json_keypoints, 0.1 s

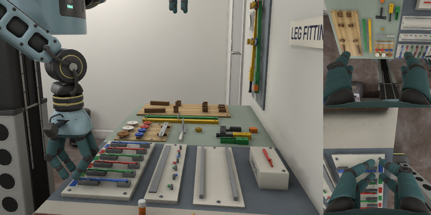R 249 -379 42, 0 0 -100, -100 1 0, 7, tips 19 -12 131, 19 12 131, -19 12 131, -19 -12 131. L 434 125 409, 0 0 -100, 0 -100 0, 112, tips 19 66 131, 19 -66 131, -19 -66 131, -19 66 131. Base. Camera 515 -957 316, -13 97 -23, 99 13 -1
{"right": {"points": [248.7, -378.8, 161.9, 262.6, -378.9, 41.9, 235.1, -378.6, 41.8], "thumb": [18.7, -11.9, 130.8], "index": [18.6, 11.7, 130.8], "middle": [-18.6, 12.2, 130.7], "ring": [-18.6, -11.9, 130.9]}, "left": {"points": [433.9, 124.3, 529.1, 433.8, 58.7, 409.0, 433.8, 190.4, 409.2], "thumb": [18.6, 66.1, 131.0], "index": [18.6, -66.1, 131.0], "middle": [-18.6, -66.1, 131.0], "ring": [-18.6, 66.1, 131.0]}, "base": [0.0, 0.0, 0.000]}

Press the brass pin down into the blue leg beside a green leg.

{"right": {"points": [248.5, -378.8, 160.8, 262.3, -378.8, 40.9, 234.8, -378.5, 40.8], "thumb": [18.7, -12.0, 130.8], "index": [18.6, 11.9, 130.8], "middle": [-18.6, 11.9, 130.5], "ring": [-18.6, -11.5, 131.0]}, "left": {"points": [434.2, 124.3, 529.0, 434.1, 58.7, 408.8, 434.1, 190.4, 409.1]}, "base": [-0.1, 0.0, 0.000]}
